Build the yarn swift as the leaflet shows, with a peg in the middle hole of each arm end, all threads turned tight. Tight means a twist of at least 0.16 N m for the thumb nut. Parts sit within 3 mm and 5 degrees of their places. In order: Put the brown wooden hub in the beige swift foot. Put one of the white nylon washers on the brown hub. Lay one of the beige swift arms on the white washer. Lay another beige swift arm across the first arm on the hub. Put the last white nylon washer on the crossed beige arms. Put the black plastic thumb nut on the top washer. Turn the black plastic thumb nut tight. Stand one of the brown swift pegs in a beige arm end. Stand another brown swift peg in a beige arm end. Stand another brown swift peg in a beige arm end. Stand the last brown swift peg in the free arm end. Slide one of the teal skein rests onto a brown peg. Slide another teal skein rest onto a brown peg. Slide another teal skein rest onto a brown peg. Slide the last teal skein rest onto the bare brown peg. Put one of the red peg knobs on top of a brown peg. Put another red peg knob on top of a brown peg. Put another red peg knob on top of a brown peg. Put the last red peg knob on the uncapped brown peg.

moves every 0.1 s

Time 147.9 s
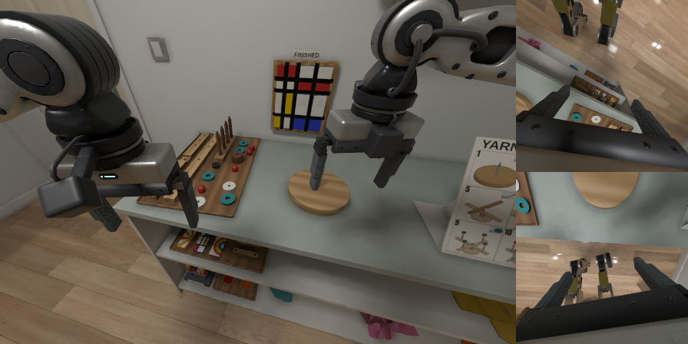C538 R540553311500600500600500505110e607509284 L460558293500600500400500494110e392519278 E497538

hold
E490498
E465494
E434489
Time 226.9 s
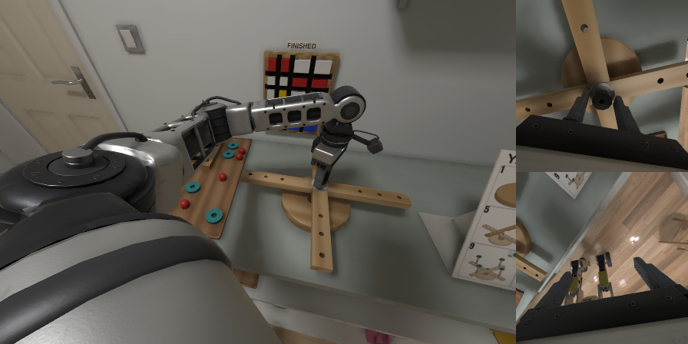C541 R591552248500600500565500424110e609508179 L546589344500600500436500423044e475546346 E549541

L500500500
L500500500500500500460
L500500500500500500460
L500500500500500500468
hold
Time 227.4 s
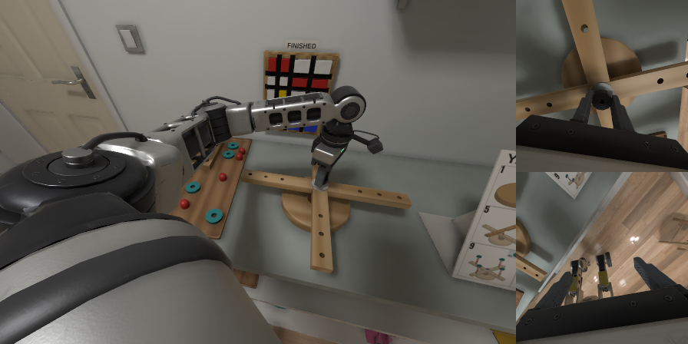C541 R591552248500600500565500424110e609508179 L546589344500600500436500423032e475546346 E549541

L500500500500509500500
L500500500500524500500e499495501
L500500500500538500500
L500500500500548500500
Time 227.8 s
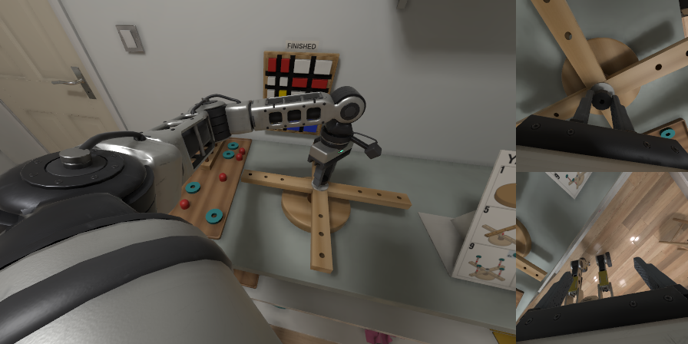C541 R591552248500600500565500424110e609508179 L546589344500600500414500448032e475544346 E549541

L500500500500552500500
L500500500500553500500
L500500500500554500500
L500500500500554500500e500495501
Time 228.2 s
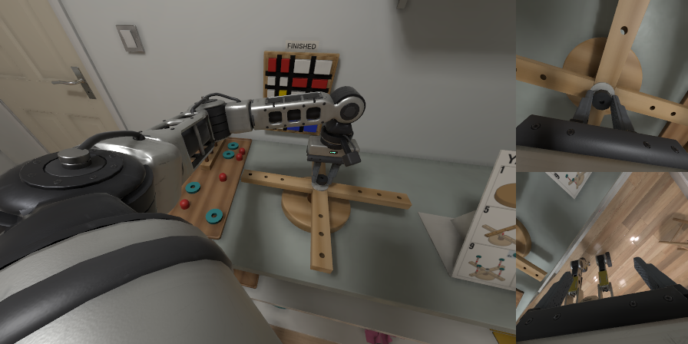C541 R591552248500600500565500424110e609508179 L546589344500600500401500516032e474544346 E549541

L501500500500554500500
L501500500500554500500
L501500500500554500500
L501500500500554500500e500494501
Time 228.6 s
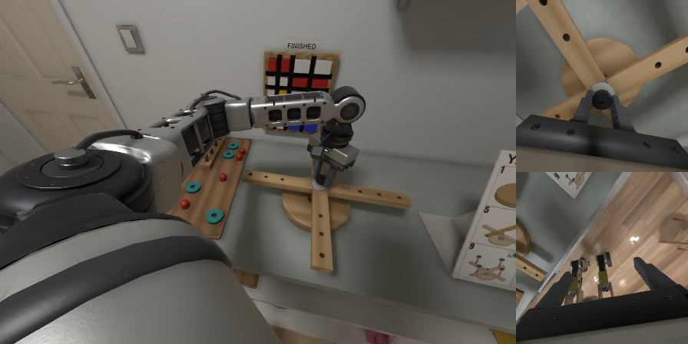C541 R591552248500600500565500424110e609508179 L546589344500600500453500588032e474542347 E549541

L501500500500554500500
L501500500500554500500
L501500500500554500500
L501500500500554500500
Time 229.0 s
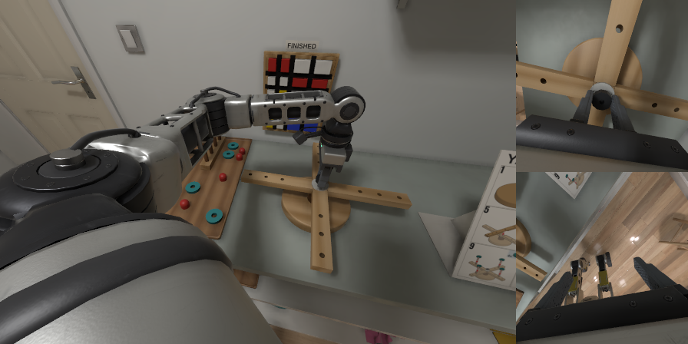C541 R591552248500600500565500424110e609508179 L546589344500600500522500597032e474541347 E549541

L501500500500554500500
L501500499500554500500
L501500499500554500500e499494501
L501500499500554500500
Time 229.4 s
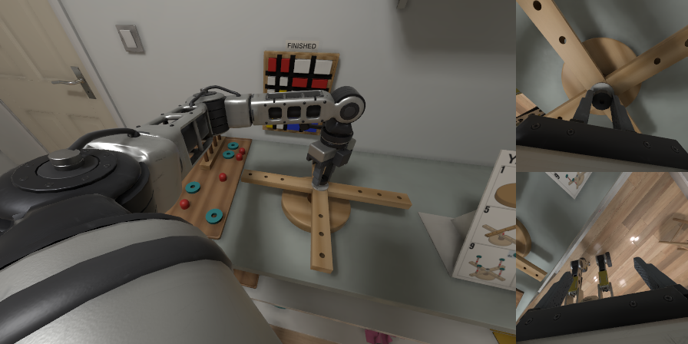C541 R591552248500600500565500424110e609508179 L546589344500600500591500541032e474540347 E549541

L501500499500554500500
L500500499500554500500
L500500499500554500500
L500500499500554500500
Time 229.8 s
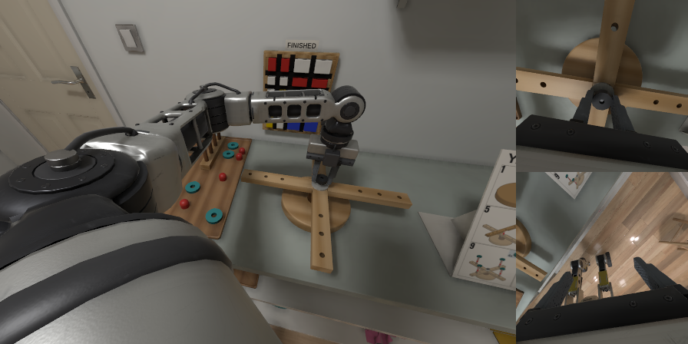C541 R591552248500600500565500424110e609508179 L546589344500600500592500462032e474539347 E549541

L500500499500554500500
L500500499500554500500e501497500
L500500499500550500500
L500500500500544500500
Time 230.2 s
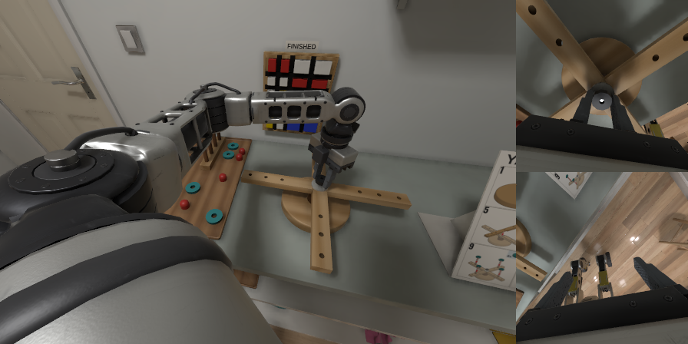C541 R590552248500600500565500424110e609508179 L546590344500600500537500407032e474539347 E549541

L500500500500531500500
L500500500500514500500
hold
hold
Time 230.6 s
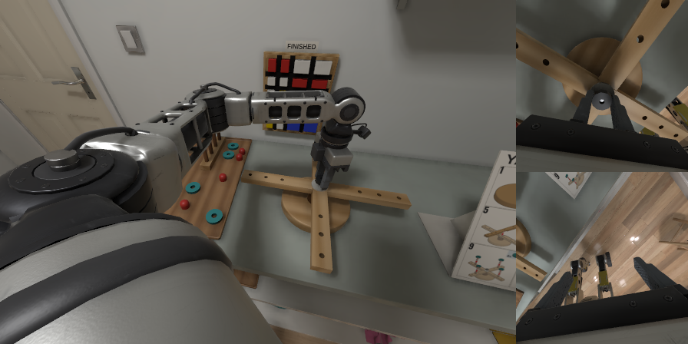C541 R591552248500600500565500424110e609508179 L546590344500600500510500400032e474539347 E549541

L500500500500500500512
hold
hold
hold
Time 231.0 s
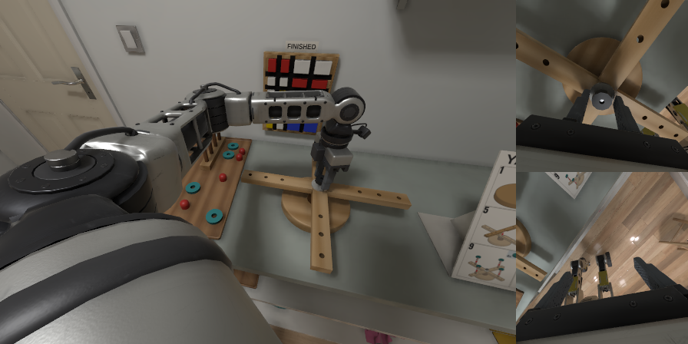C541 R591552248500600500565500424110e609508179 L546590344500600500510500400044e474539347 E549541

L500500500500497500500
L500500500500484500500
L500500500500470500500e499499500
L500500500500459500500
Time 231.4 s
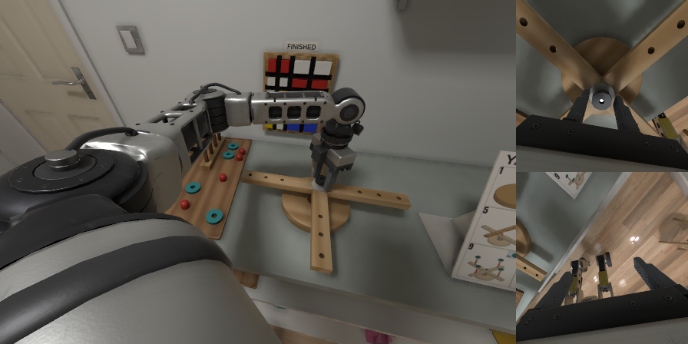C541 R589554247500600500565500424110e608510178 L545592343500600500540500408044e473541346 E549541

L500500500500452500500
L500501500500449500500
L500500500500448500500e501501500
L500500500500448500500
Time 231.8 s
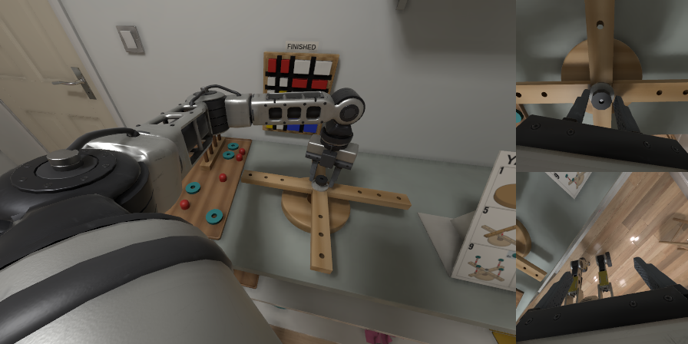C541 R589554247500600500564500424110e608510177 L545592343500600500593500463044e473541346 E549541

L500500500500449500500
L499500500500449500500e501501500
L499500500500448500500
L500499500500448500500
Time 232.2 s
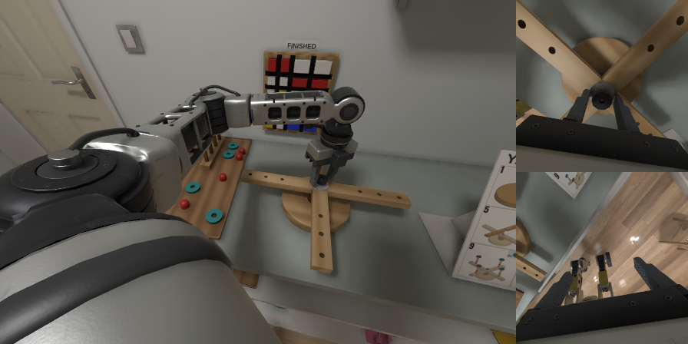C541 R591552248500600500565500424110e609508179 L546590344500600500595500530044e474540347 E549541

L500500500500449500500
L500501500500449500500e501500500
L500500500500448500500
L500499500500448500500
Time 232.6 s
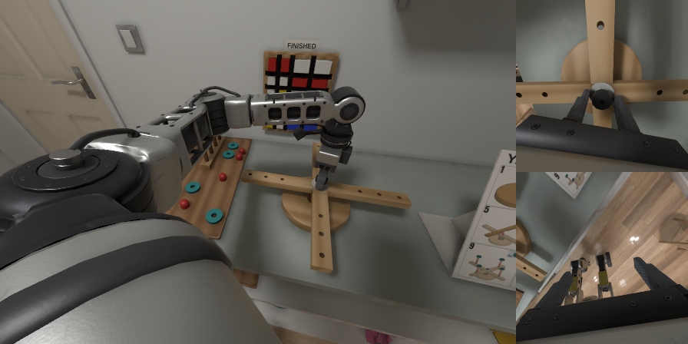C541 R591552248500600500565500424110e609508179 L546589344500600500537500593044e474541347 E549541

L500500500499449500500
L500500500499449500500
L500500500500448500500e500500500
L500501500500448500500
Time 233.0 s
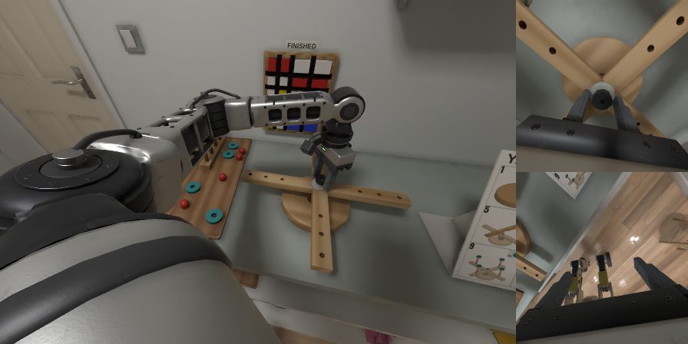C541 R591552248500600500565500424110e609508179 L546589344500600500461500592044e474542347 E549541

L500500500500448500500
L500500500500449500500
L500500500500449500500
L500500500500448500500e500500500
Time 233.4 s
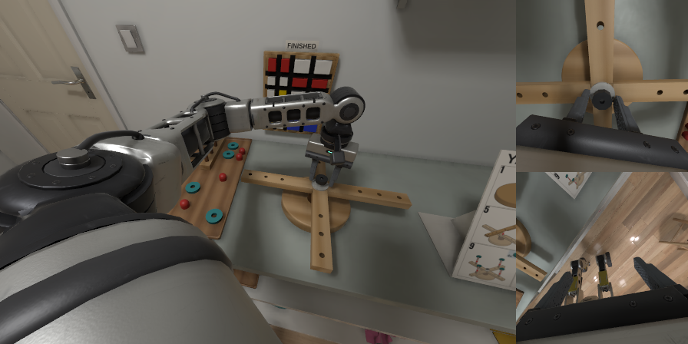C541 R591552248500600500565500424110e609508179 L546590344500600500407500538044e474543346 E549541

L500500500500448500500
L500500500500449500500
L500500500500449500500
L500500500500448500500
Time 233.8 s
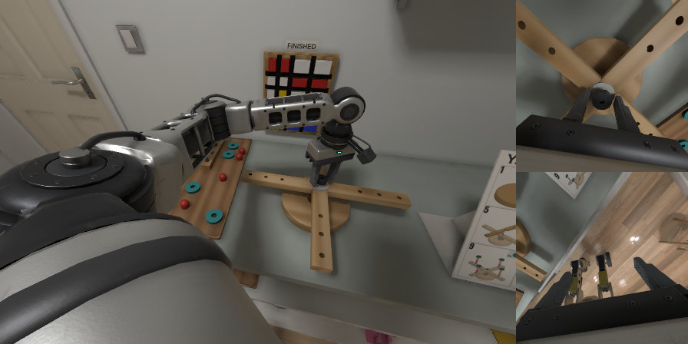C541 R591552248500600500565500424110e609508179 L546589344500600500408500461044e475544346 E549541

L500500500500449500500e500501500
L500500500500455500500
L500500500500463500500
L501500500500479499500
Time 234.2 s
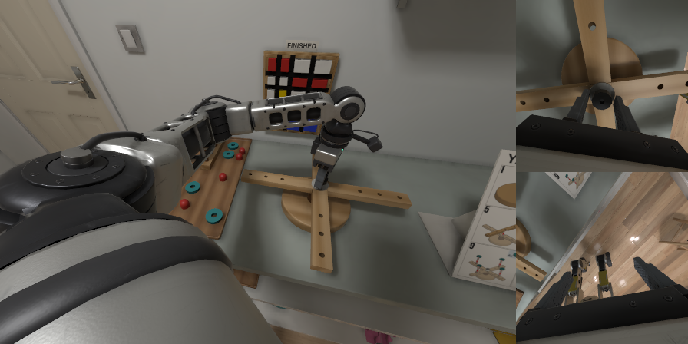C541 R591552248500600500565500424110e609508179 L546589344500600500448500415044e475545346 E549541

L500500500500493500500
L500500500500499500500
L500500500500501500460
L500500500500501500460
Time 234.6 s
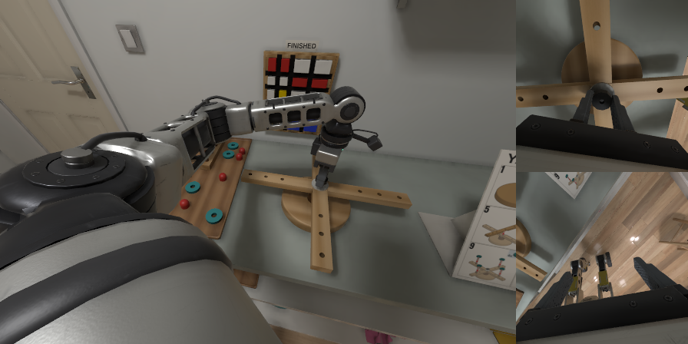C541 R591552248500600500565500424110e609508179 L546589344500600500449500414032e475545346 E549541

L500500500500500500468
hold
L500500500500503500500
L500500500500515500500
L500500500500530500500
